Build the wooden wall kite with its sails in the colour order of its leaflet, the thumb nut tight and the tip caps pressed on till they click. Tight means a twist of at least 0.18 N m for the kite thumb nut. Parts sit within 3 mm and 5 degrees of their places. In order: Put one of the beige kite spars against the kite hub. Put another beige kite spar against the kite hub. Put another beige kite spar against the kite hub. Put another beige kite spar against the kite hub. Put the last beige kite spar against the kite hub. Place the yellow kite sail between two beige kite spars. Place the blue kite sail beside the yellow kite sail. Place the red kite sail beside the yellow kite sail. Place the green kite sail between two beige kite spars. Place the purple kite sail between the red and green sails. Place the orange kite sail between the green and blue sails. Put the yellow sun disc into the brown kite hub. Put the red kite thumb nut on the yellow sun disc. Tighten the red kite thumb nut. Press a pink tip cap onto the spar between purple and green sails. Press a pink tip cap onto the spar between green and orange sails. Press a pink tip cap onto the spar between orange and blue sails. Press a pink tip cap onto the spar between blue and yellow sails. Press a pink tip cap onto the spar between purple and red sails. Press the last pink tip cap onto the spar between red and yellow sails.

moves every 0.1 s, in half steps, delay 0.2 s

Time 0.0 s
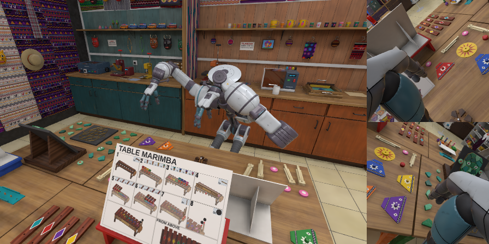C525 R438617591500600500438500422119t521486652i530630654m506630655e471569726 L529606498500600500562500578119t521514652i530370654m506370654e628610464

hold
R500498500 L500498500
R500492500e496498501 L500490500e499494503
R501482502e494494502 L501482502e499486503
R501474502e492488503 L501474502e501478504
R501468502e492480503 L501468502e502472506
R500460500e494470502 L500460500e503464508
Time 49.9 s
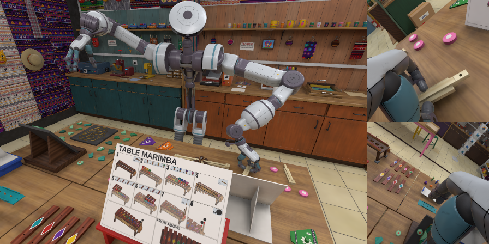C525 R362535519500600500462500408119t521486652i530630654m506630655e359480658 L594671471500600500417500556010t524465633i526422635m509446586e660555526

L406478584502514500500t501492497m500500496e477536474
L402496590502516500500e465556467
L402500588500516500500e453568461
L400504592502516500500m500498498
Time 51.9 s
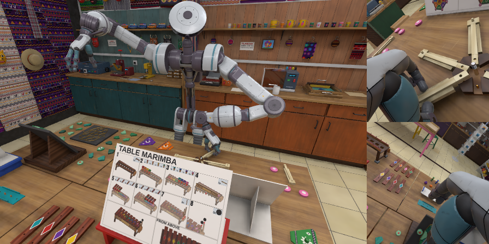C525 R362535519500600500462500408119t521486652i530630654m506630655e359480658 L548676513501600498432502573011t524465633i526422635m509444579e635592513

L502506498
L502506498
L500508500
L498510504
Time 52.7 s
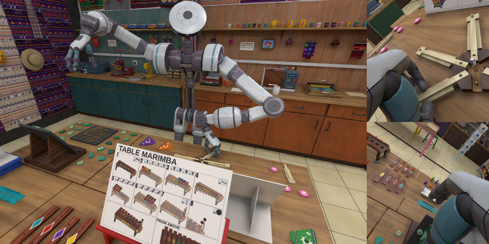C525 R362535519500600500462500408119t521486652i530630654m506630655e359480658 L548679513501600498432502573011t524464633i526421635m509444579e635593514

Lt501496499i501505498
L498502500t500500501i500501500
L498500500t500501500i500499500
Lt500501500
L500498500t500501500i500499500
L500496500t500502500i500499500
L500492500t500506502i499495500m500500501
L500484500t500509502i499491500m500501506
L496462498t500505500i499493500m500502509e502486490
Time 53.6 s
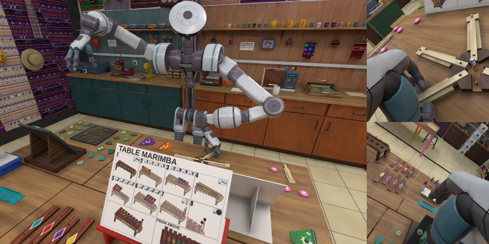C525 R362535519500600500462500408119t521486652i530630654m506630655e359480658 L548678513501600498432502573015t524467633i526419635m509444579e635592514

L486440492500502500500m500502509e498482482
L451436473500512500500m500500507e475492468
L417446452502524500500m500499505e447504453
L393466440502530498500e427514443
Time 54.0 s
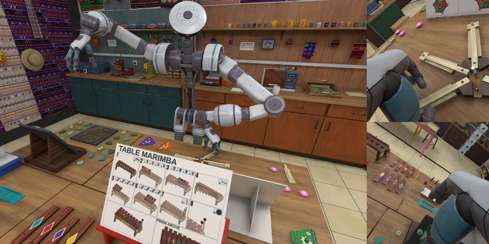C525 R362535519500600500462500408119t521486652i530630654m506630655e359480658 L546669512500600497433502574024t524473634i525411635m509446588e634590510

L385482436502530498500m500500502e419516444
L381492434500532500500e417510448
L383498434500532502500e421506450
L383500436500532502500e423502454
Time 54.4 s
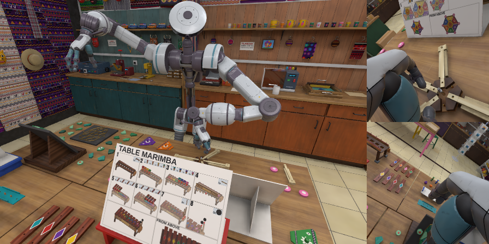C525 R362535519500600500462500408119t521486652i530630654m506630655e359480658 L523662499501600499450502587024t524473634i525411635m509446593e617593499

L383500436500532502500e425498457
L383498432500532502500e425492459
L383502434502532502500e427490463
L383502434500534502500e427490465
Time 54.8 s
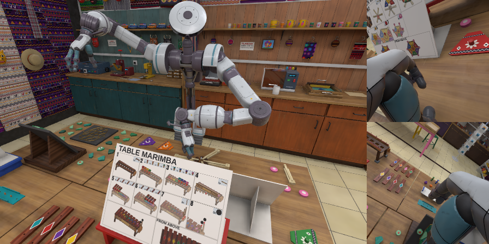C525 R362534519500600500462500408119t521486652i530630654m506630655e359480658 L499662486501600499472502596024t524473634i525411635m509446593e600592489

L383498434500534504500e427486467
L385502436500532504500e427488471
L385500432500532504500e427486475
L385500428500532502500e428482479
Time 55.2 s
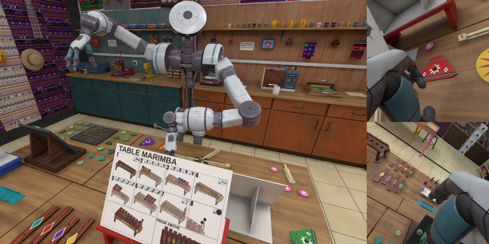C525 R362535519500600500462500408119t521486652i530630654m506630655e359480658 L471662471501600500498500600024t524473634i525411635m509446593e583590482

L389500426500530502500e426482481
L394502420500528504500e430482483
L402504414500528504500e432484485
L416506404500524504500e436486489
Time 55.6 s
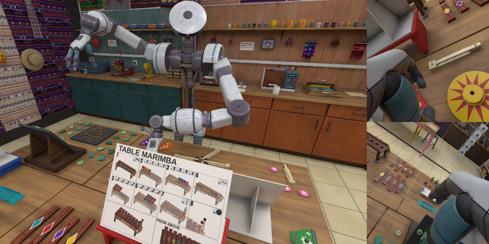C525 R362535519500600500462500408119t521486652i530630654m506630655e359480658 L450662458502600500518499598024t524473634i525411635m509446593e566586478

L432512405500518504500e442490495
L459526431498510504500e460502501
L481536464498506504500
L496530488
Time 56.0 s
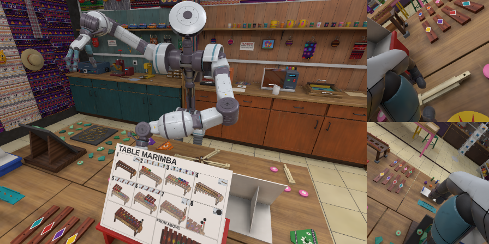C525 R362535519500600500462500408119t521486652i530630654m506630655e359480658 L433663439501600501533499595024t524473634i525411635m509446593e553583476

L500512496498500502500
hold
hold
L502502500
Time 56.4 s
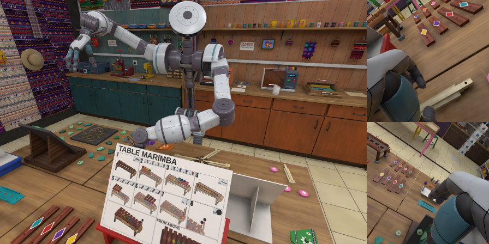C525 R362534519500600500462500408119t521486652i530630654m506630655e359480658 L431668436500600500534500594024t524473634i525411635m509446593e552585477

hold
hold
L500500498
hold
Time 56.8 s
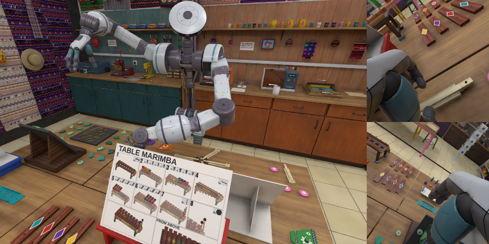C525 R362535519500600500462500408119t521486652i530630654m506630655e359480658 L431668436500600500534500594024t524473634i525411635m509446593e552585477

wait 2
L494512500
L490524500
L492540502
L498548500
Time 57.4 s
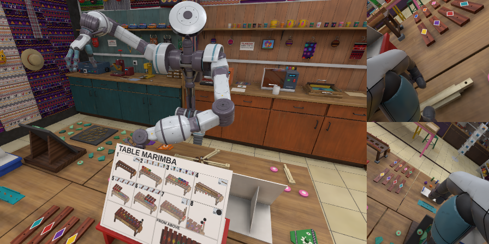C525 R362535519500600500462500408119t521486652i530630654m506630655e359480658 L430670436500600500534500594024t524473634i525411635m509446593e551586478

L500542500e492516508
L500524500e494506504
L500508500
L500506502
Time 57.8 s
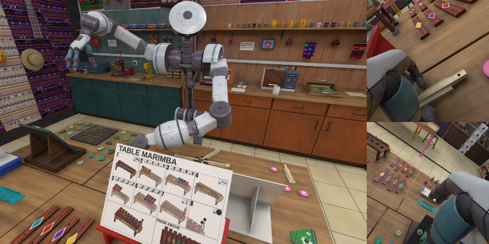C525 R362535519500600500462500408119t521486652i530630654m506630655e359480658 L430678436500600500534500594024t524473634i525411635m509446593e549590479

L500506502500502500500
hold
hold
L500504502t500498500i500501501
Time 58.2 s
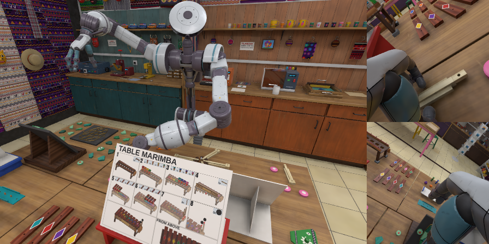C525 R362535519500600500462500408119t521486652i530630654m506630655e359480658 L430678436500600500535500594024t524473634i525411634m509446593e549590480

Lt500495500i500504501
hold
Lt500496500i500505501
Li500505501
hold
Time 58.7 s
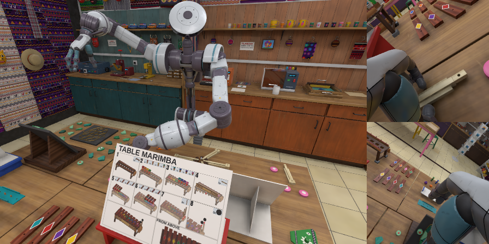C525 R362535519500600500462500408119t521486652i530630654m506630655e359480658 L430678436500600500535501594018t524469634i525414635m509446593e549590479

Lt500498499i501505500
Lt500498499i501505500
Lt500497500i501505500
Lt500500499i500501500
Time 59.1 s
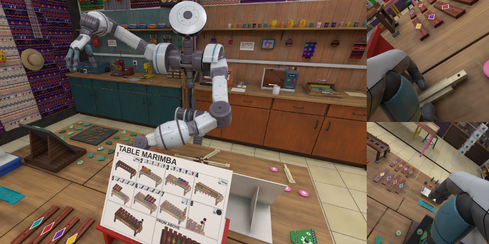C525 R362535519500600500462500408119t521486652i530630654m506630655e359480658 L430678436500600500535500594013t524466633i526420635m509446593e549590479

Lt500497499i500503499m500500497
Lt501494497i501506497m500501496
L502498502t501493498
L502474502t501492498i501508498m500500496
L506446504500504500500m500500496
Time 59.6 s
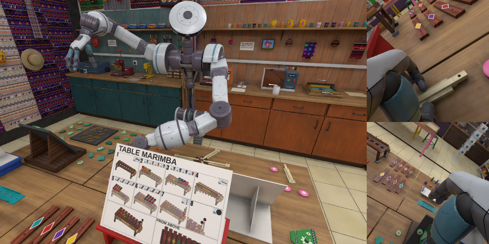C525 R362535519500600500462500408119t521486652i530630654m506630655e359480658 L430678436500600500535500594010t524465632i526421634m509446590e549590479

L526426519500524500500m500500496e558454477
L553430539502544500500m500500496e596444476
L571452553502558500500e616446482
L577478558502566500500t500492497m500500496e616452492
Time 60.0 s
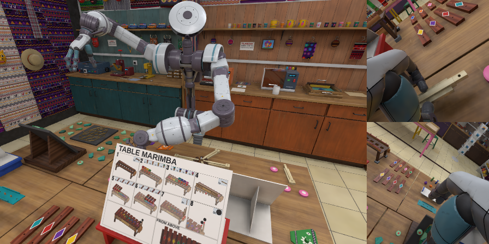C525 R361535519500600500462500408119t521486652i530630654m506630655e359480658 L433667439500600499545501589010t525465633i526422635m509446585e561582476

L581494560504568498500e608452498
L579498560504570500500m500499497e598446500
L577500560504570500500e584438500
L579504562504568500500e568430499
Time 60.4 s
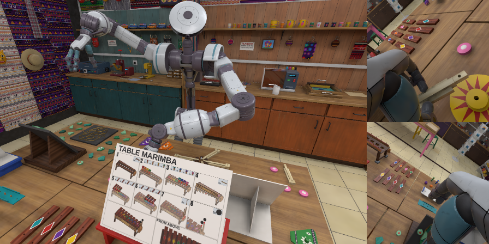C525 R362534519500600500462500408119t521486652i530630654m506630655e359480658 L449662451501600498580501560010t524465633i526422635m509446581e583572475

L575500559504564500500t501492497m500499499e550422495
L573502555506562498500e532416491
L567502551506558498500e518424492
L559500543504552500500
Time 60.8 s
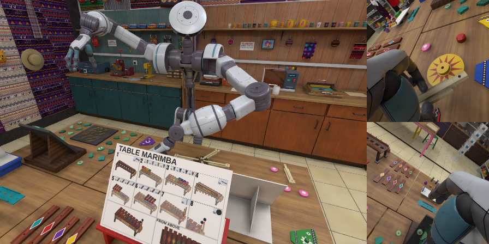C525 R362535519500600500462500408119t521486652i530630654m506630655e359480658 L465662463500600498599501515011t524465633i526422635m509445579e595557474

L557502543504550498500e536498513
L565504547504554498500e557542529
L573500547504560498500e561548533
L587500540504564500500e553532531
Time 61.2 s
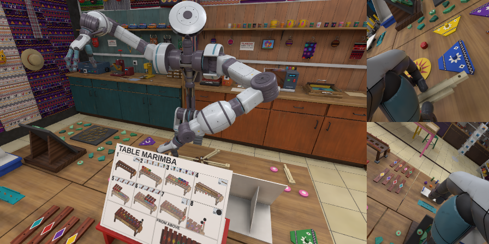C525 R362535519500600500462500408119t521486652i530630654m506630655e359480658 L478662473500600498597500477011t524465633i526422635m509444579e603555477

L595500528504566500500
L594516506504558498500
L584540484504544496500
L558554479502526496500e500520504
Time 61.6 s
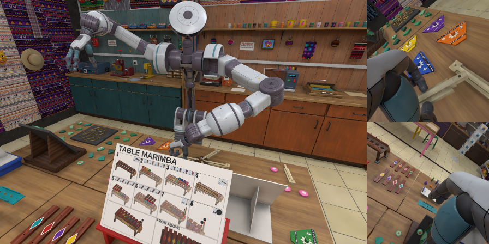C525 R362534519500600499462500408119t521486652i530630654m506630655e359480658 L496662480499600499577500437011t524465633i526422635m509444579e614559483

L526552485502510498500e490518498
L506536496
hold
L500502500i501508496
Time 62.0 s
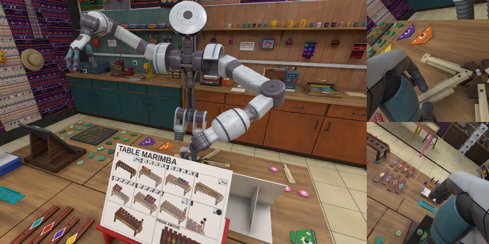C525 R362535519500600500462500408119t521486652i530630654m506630655e359480658 L506672477499600500566501425011t524465633i526422635m509444579e613564483

hold
hold
hold
L506508500
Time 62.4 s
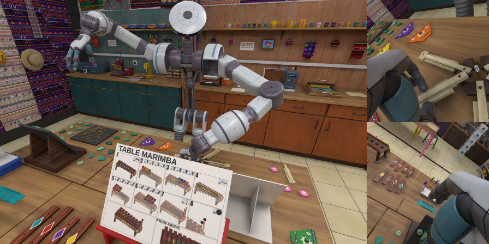C525 R362535519500600500462500408119t521486652i530630654m506630655e359480658 L506673477500600500567500425011t524465633i526422635m509444579e613564483

L510516500500496502500
L510516502
L504512502
L498508500
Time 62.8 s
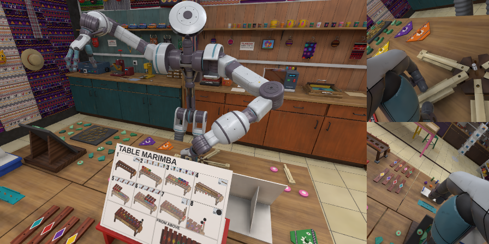C525 R362535519500600500462500408119t521486652i530630654m506630655e359480658 L507675477499600500568501427011t524465633i526422635m509444579e614565484

L496506502
L498504502
L500506502
L502510500
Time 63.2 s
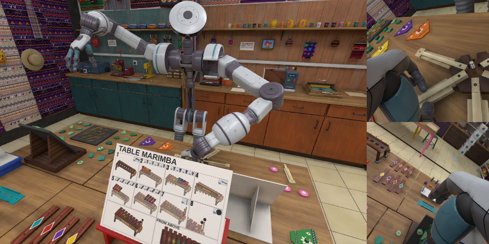C525 R362535519500600500462500408119t521486652i530630654m506630655e359480658 L507676477499600500568501427011t524465633i526422635m509444579e614566484

L502512498
hold
hold
hold
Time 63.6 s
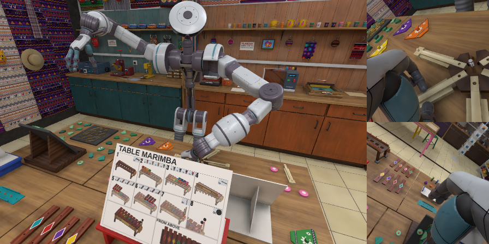C525 R362535519500600500462500408119t521486652i530630654m506630655e359480658 L507678477499600500568501427011t524465633i526422635m509444579e614567484

L500502498502500500500t501496499i501504498
Lt500499500i500501500
L500500498500500500500t500501500i500499500
hold
L500500500t500502500i500499500
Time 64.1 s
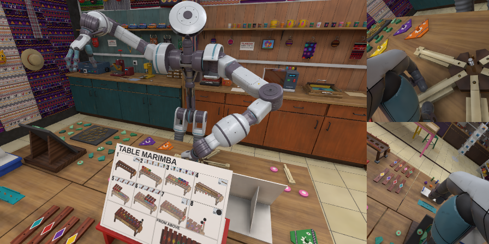C525 R362535519500600500462500408119t521486652i530630654m506630655e359480658 L507678477499600501568501427011t524465633i526421635m509444579e613567484

Li500499500
L500494500t500506502i499495500m500500501
L502486500t500509501i499490499m500501506
L504462500500496500500t500506500i499492500m500502509e516476502
L514442498500490500500t500501499m500502509e534462509
